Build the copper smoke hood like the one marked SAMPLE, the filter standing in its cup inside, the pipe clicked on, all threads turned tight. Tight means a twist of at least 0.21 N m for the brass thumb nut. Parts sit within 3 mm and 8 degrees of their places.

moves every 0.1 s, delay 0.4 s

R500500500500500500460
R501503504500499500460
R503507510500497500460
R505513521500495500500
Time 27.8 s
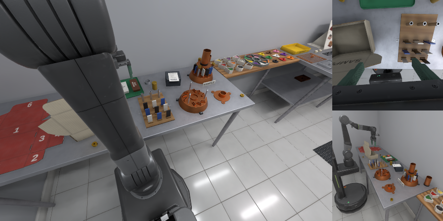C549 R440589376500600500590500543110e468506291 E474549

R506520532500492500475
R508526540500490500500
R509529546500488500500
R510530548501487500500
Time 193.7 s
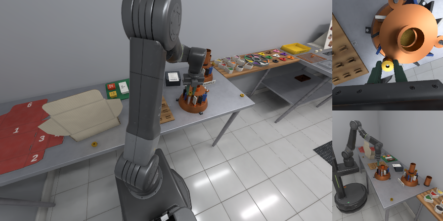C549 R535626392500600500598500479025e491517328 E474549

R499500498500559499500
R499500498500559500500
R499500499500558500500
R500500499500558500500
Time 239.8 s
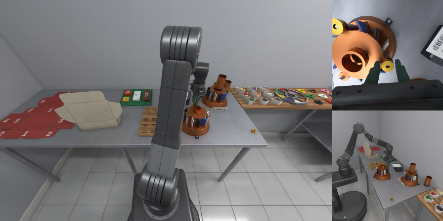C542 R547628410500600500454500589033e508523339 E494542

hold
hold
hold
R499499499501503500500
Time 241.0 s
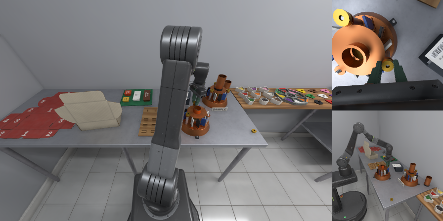C542 R547628410500600500480500598025e507523339 E494542

R499500499500558500500
R499500498500559500500
R499500498500559500500
R499500498500559500500
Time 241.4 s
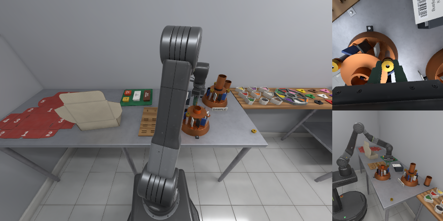C542 R547628410500600500554500584025e507523339 E494542

R499500498500559500500
R498500498500558500500
R498500498500558500500
R498500498500559501500
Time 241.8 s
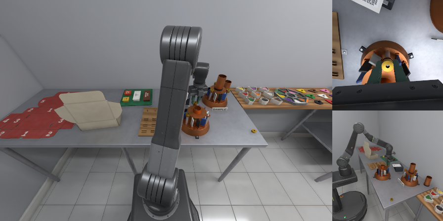C542 R547628410500600500600500500025e507523339 E494542

R498500498500559501500
R498500498500558500500
R498500498500558500500
R498500499500559500500
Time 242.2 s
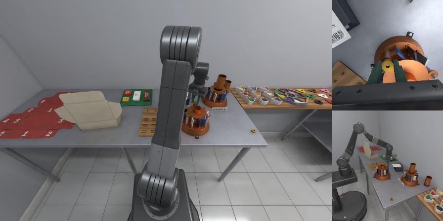C542 R547628410500600500571500430025e507523339 E494542

R498500499500559501500
R498499499500558501500
R498499499500558500500
R498499499500557500500
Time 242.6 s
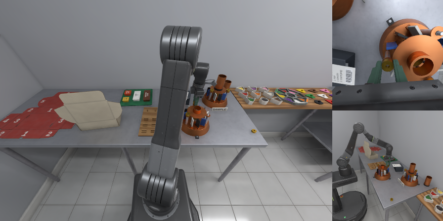C542 R547628410500600500480500402025e507523339 E494542

R498499499500551500500
R498499499501542500500
R498499499501525500500
hold
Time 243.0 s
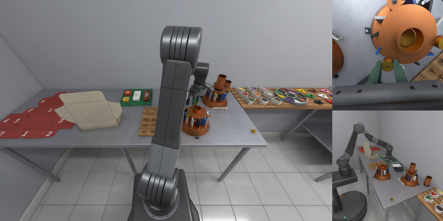C542 R547628409500600500412500453025e507523339 E494542

R498499500500501500500
hold
hold
R498499500500499500508
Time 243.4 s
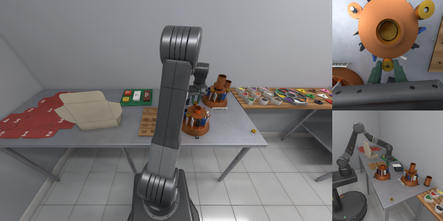C542 R547628409500600500400500491025e507523339 E494542

hold
hold
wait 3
R500499498500497500500
R500499498500483500500
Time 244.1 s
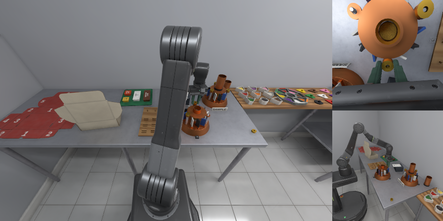C542 R547628410500600500400500492032e507523340 E494542

R500499499500466500500
R499499499501453500500
R499499499500445500500
R499499499500442500500
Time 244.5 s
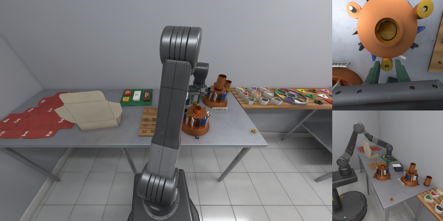C542 R547628410500600500401500490033e507523340 E494542

R500500499500442500500
R500499498500442500500
R499499499500442500500
R499499499500441500500
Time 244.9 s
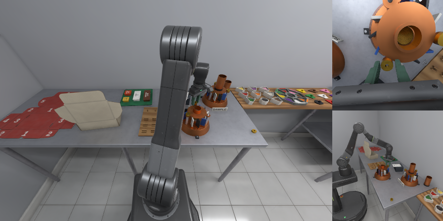C542 R547628410500600500428500431033e507523339 E494542

R499499499500441500500
R500499499500442500500
R500499499500442500500
R499499499500441500500
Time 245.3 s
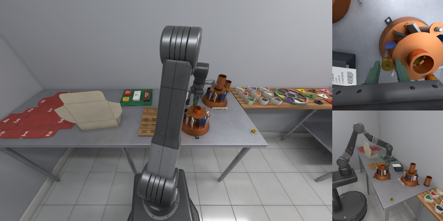C542 R547628410500600500518500402033e507523339 E494542

R499499499500441500500
R499499499500442500500
R500499498500442500500
R500499498500441500500
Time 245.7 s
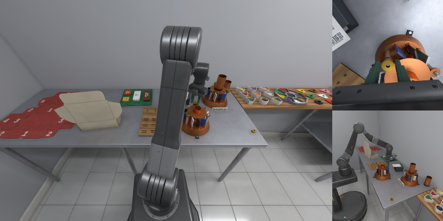C542 R547628410500600500588500452033e507523339 E494542

R499499499500441500500
R499499499500442500500
R499499499501442500500
R500499499501442500500
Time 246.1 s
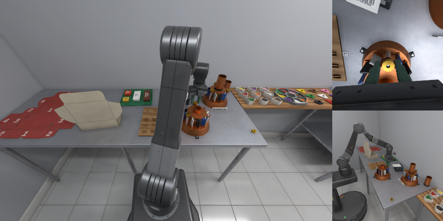C542 R547628409500600500593500538033e508523339 E494542

R500499499500441500500
R499499499500441500500
R499499499500443500500
R499499499501449500500
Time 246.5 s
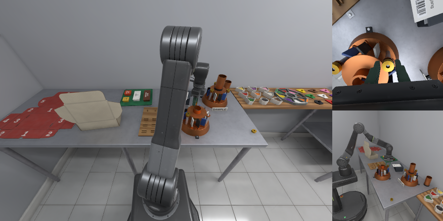C542 R547628410500600500540500592033e508523339 E494542

R499499499501458500490
R500499498500476499500
R500499499500492499500
hold
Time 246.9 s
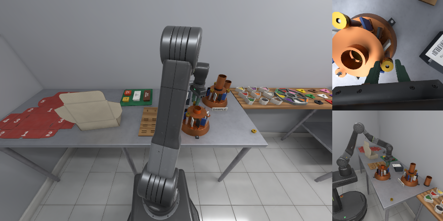C542 R547628410500600500454500589033e508523340 E494542

R499499499500503500500
R499499499500518500500
R499499499501534500500
R499499499501547500500
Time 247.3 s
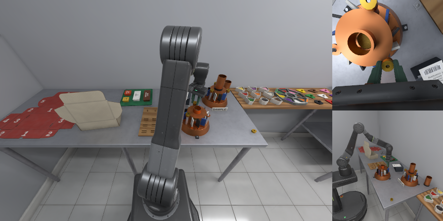C542 R547628409500600500423500564025e507523339 E494542

R499499499500555500500
R499499499500558500500
R499499499500558500500
R499499499500559500500
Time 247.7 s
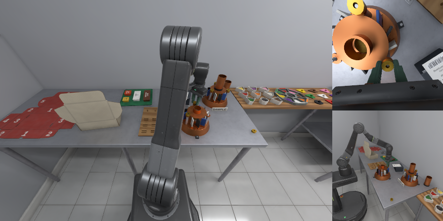C542 R547628409500600500442500582026e507523339 E494542

R499499499500559500500
R499499499500558500500
R499499498500558500500
R499499498500559500500
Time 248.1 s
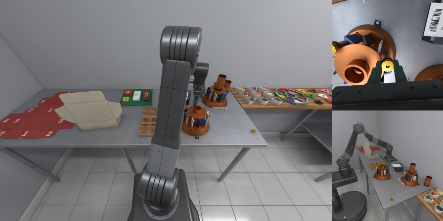C542 R547628410500600500524500597025e507523339 E494542

R499499498500559500500
R499499498500559500500
R498499498500559500500
R498499498500558500500
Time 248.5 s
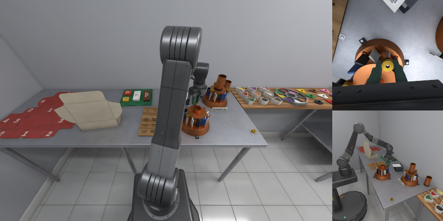C542 R547628410500600500590500543025e507523339 E494542

R498499498500558500500
R498499498500559500500
R498499498500559500500
R498500498500558500500
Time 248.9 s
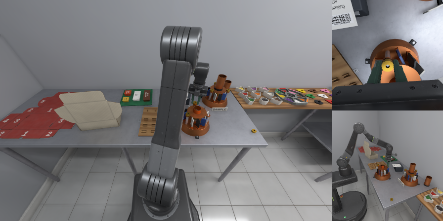C542 R547628410500600500585500447025e507523339 E494542

R498500499500558500500
R498499499500559500500
R498499499500559500500
R498499499500558500500
